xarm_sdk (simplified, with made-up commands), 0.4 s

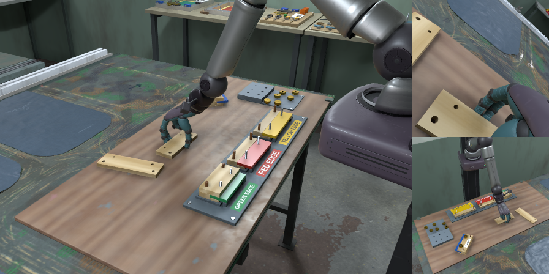R 602 93 15, 0 0 -100, 98 19 0, 54, tips 15 11 125, 24 80 126, 6 79 126, -10 40 66, -21 39 60. Base. Camera -96 808 602, 55 -67 -50, -77 -64 1
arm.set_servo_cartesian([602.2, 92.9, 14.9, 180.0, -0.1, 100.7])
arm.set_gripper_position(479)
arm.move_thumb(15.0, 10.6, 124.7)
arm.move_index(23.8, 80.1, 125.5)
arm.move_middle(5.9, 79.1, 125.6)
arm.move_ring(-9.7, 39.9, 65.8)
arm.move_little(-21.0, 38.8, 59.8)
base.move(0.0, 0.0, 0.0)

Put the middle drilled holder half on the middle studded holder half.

arm.set_servo_cartesian([601.6, 93.2, 35.6, 180.1, -0.2, 100.7])
arm.set_gripper_position(321)
arm.move_thumb(16.0, 34.0, 121.4)
arm.move_index(23.0, 67.2, 124.3)
arm.move_middle(6.0, 68.4, 122.9)
arm.move_ring(-9.6, 39.9, 60.6)
arm.move_little(-20.0, 39.9, 54.6)
base.move(-0.1, 0.0, 0.0)
